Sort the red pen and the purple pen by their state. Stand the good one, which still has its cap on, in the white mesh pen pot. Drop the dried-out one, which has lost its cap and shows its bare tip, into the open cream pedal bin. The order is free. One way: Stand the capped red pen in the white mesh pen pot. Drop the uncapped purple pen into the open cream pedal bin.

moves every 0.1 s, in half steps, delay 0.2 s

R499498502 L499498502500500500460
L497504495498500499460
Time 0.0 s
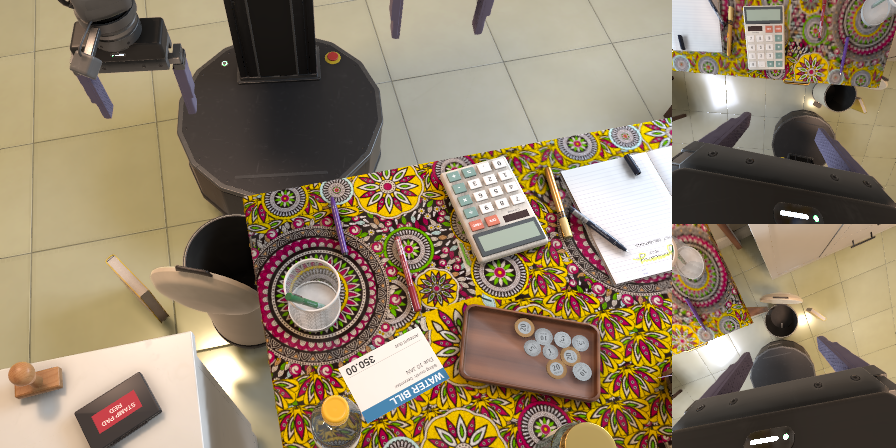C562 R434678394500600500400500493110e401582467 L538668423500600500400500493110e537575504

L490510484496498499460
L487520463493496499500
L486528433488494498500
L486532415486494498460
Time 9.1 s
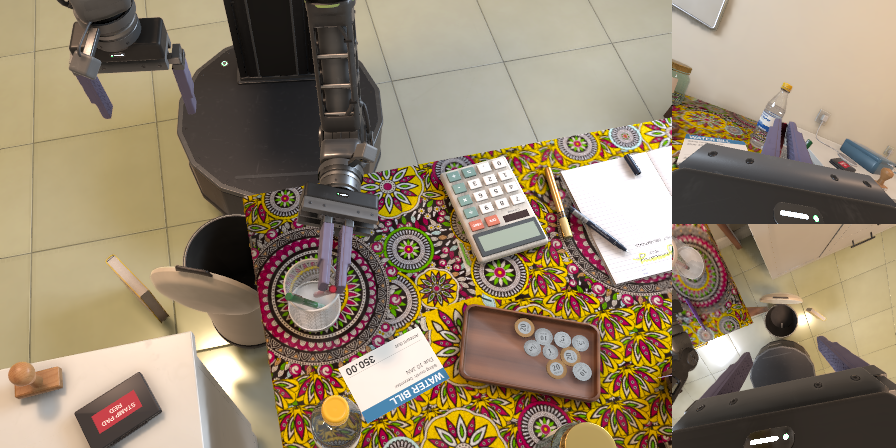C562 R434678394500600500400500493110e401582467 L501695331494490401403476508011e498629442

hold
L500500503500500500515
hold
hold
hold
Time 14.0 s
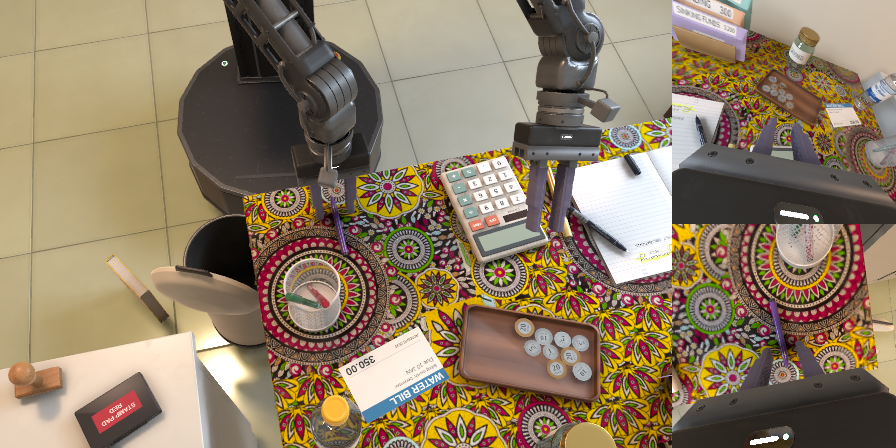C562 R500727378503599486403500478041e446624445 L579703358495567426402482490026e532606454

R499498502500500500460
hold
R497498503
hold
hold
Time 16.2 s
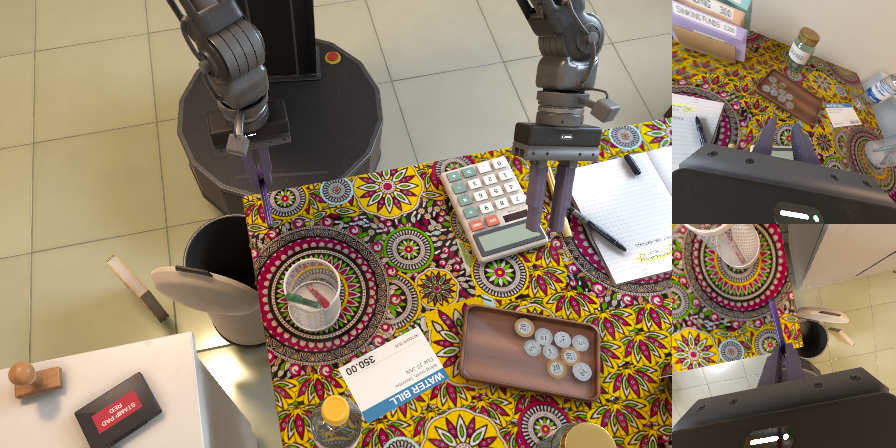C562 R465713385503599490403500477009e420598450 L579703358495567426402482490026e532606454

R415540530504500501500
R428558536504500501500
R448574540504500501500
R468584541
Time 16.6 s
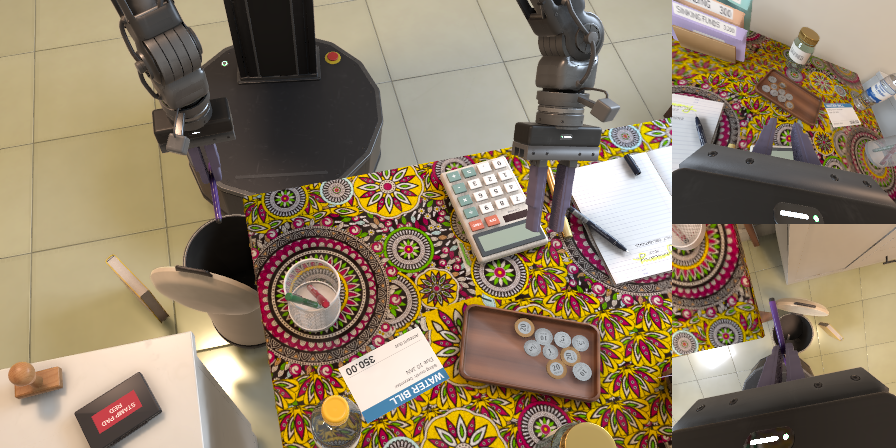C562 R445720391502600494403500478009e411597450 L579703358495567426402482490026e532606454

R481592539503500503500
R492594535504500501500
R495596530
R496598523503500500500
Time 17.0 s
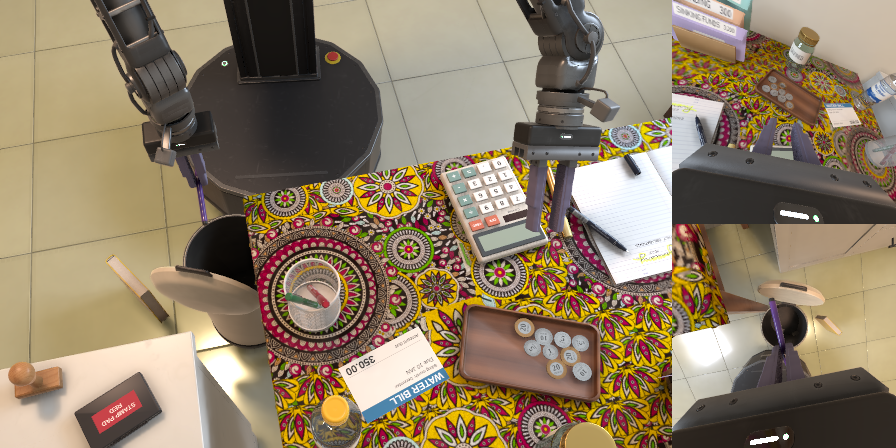C562 R439737399501600496403500477009e412602446 L579703358495567426402482490026e532606454

R496598517
R497600513502500501500
R499600510
R499598507
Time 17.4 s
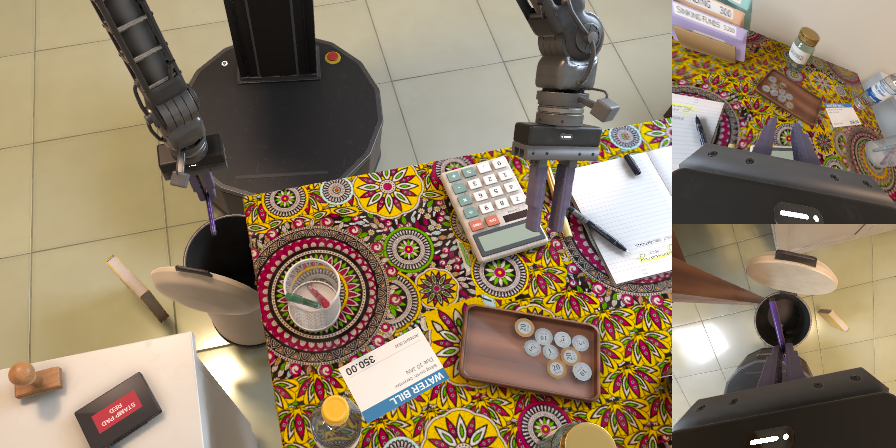C562 R438759404500600499403500478009e417617439 L579703358495567426402482490026e532606454

R498598506
R498600506
R500600506
R500598503e497604500
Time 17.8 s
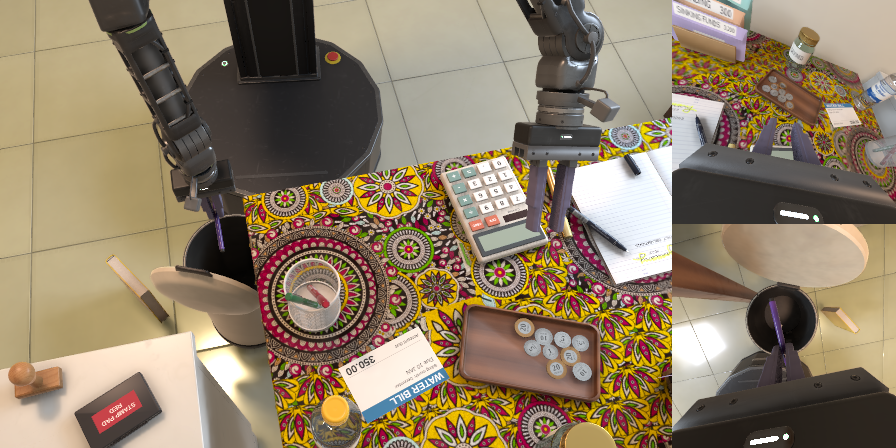C562 R438782406500600500403500478009e421636434 L579703358495567426402482490026e532606454

R499596502e491602508
R499588502e496596515
R502566501e499574517
R500540500e500548513
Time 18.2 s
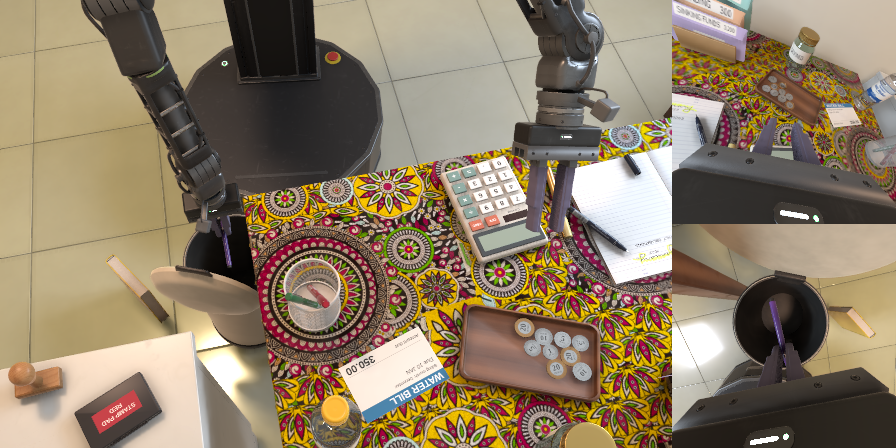C562 R438805406500600500403500477009e421659434 L579703358495567426402482490026e532606454

R498516499
hold
hold
R500498503
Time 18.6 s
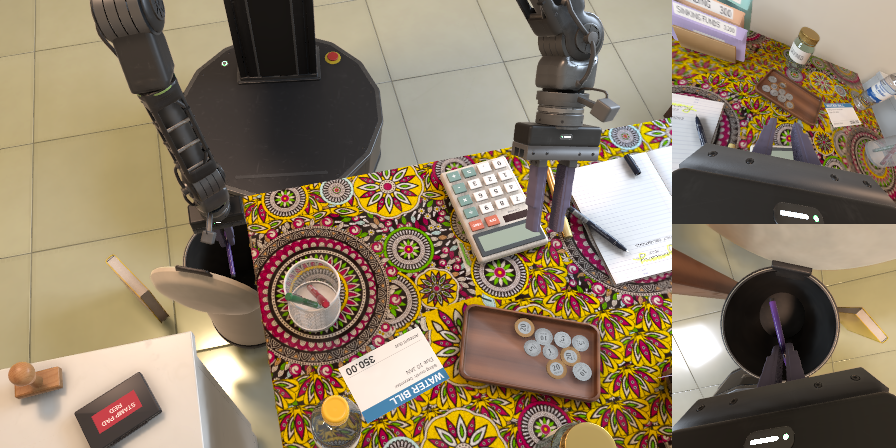C562 R438815406500600500403500477009e421670437 L579703358495567426402482490026e532606454

R500498503500500500526
hold
hold
hold
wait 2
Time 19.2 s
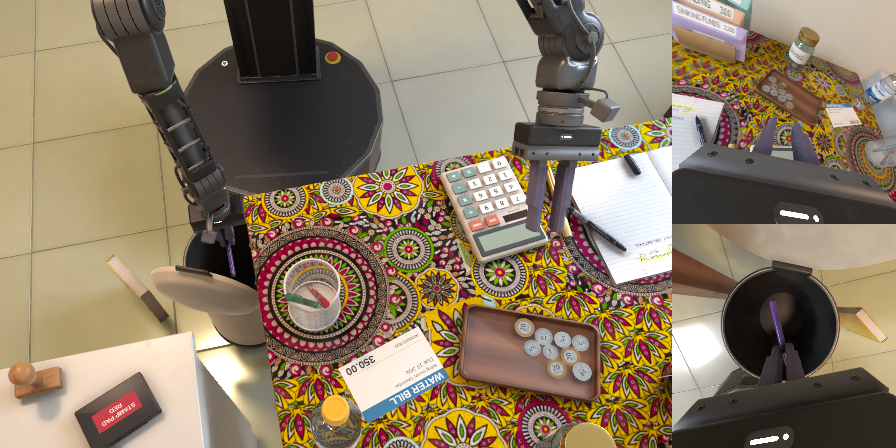C562 R438815406500600500403500477009e421670437 L579703358495567426402482490026e532606454

hold
hold
hold
R500484500
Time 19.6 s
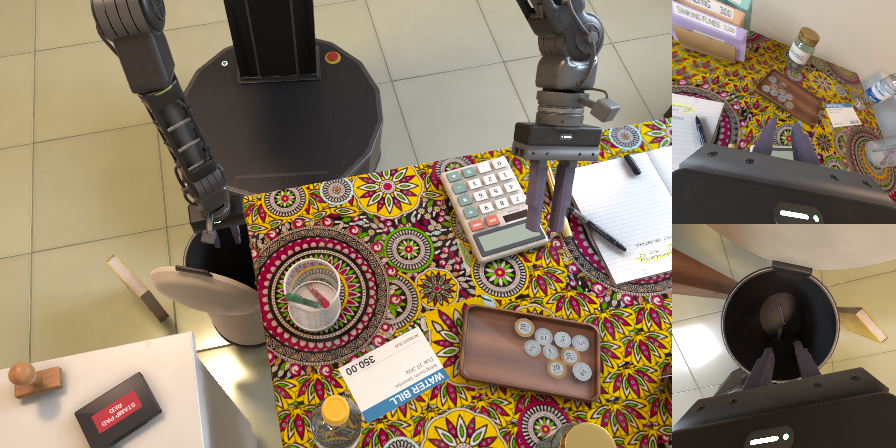C562 R438815406500600500403500477035e421670437 L579703358495567426402482490026e532606454

R500466500
R498440499
R497426503
R499434502
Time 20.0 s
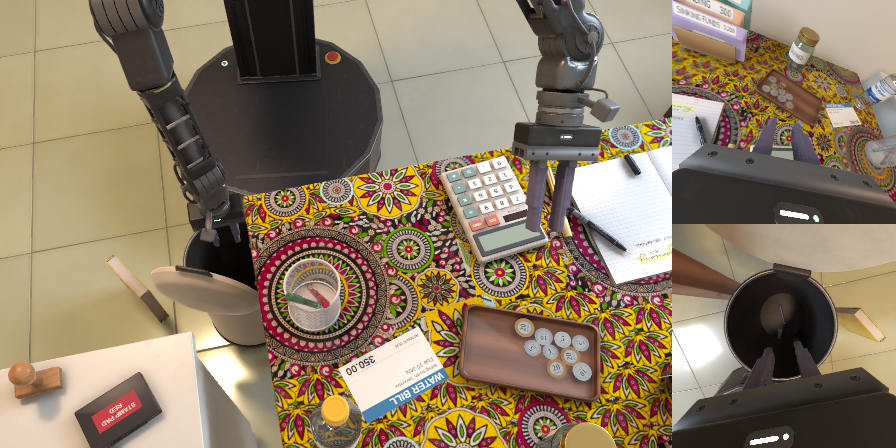C562 R438810406500600500403500477035e422662435 L579703358495567426402482490026e532606454

R499456502
R499480502
R500494500
hold
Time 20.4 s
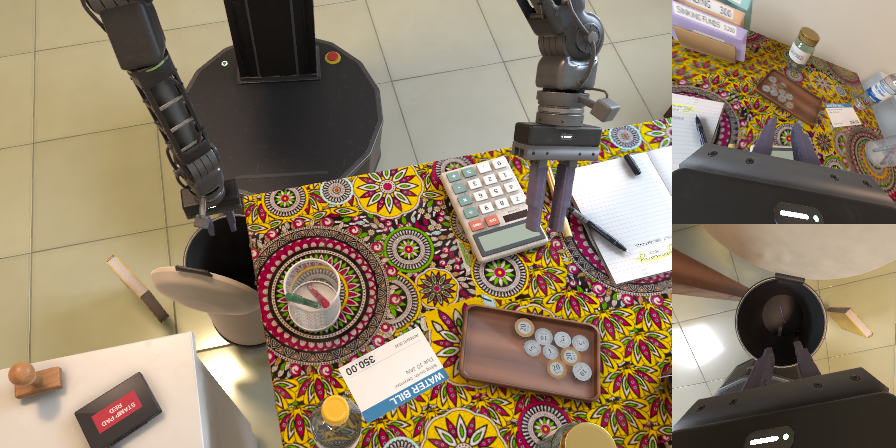C562 R438798406500600499403500477035e422651433 L579703358495567426402482490026e532606454

hold
hold
hold
hold
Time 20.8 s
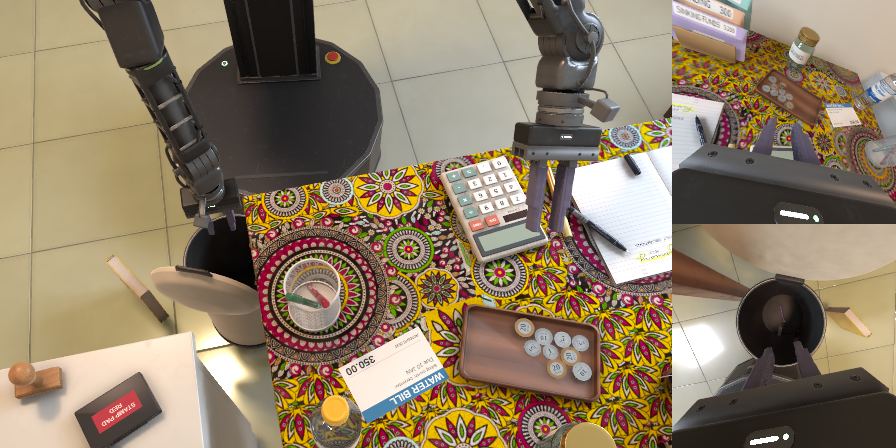C562 R438798406500600500403500477035e422651433 L579703358495567426402482490026e532606454

hold
hold
hold
hold
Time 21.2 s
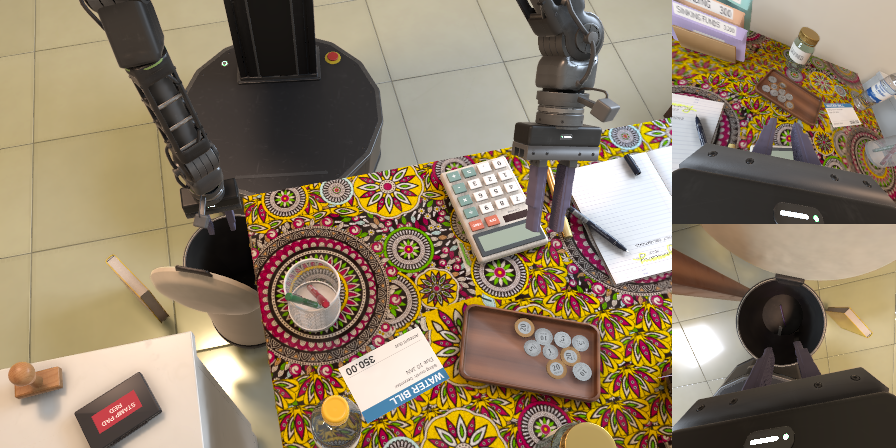C562 R438798406500600500403500477035e422651433 L579703358495567426402482490026e532606454

hold
hold
hold
hold
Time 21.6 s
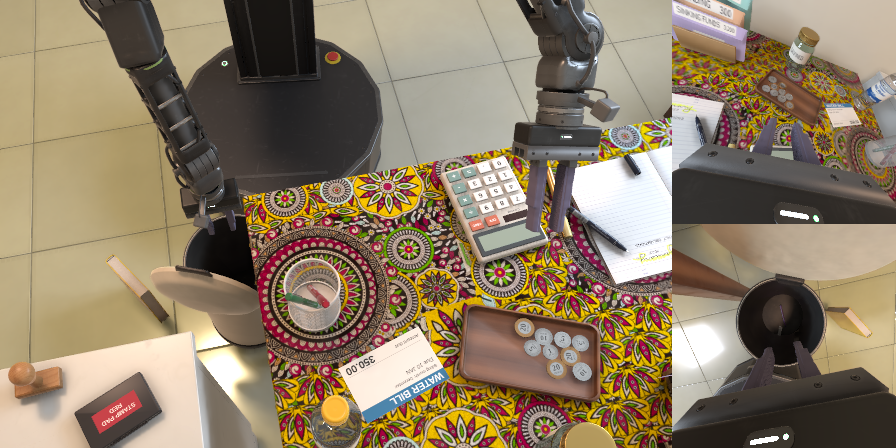C562 R438798406500600500403500477035e422651433 L579703358495567426402482490026e532606454

done
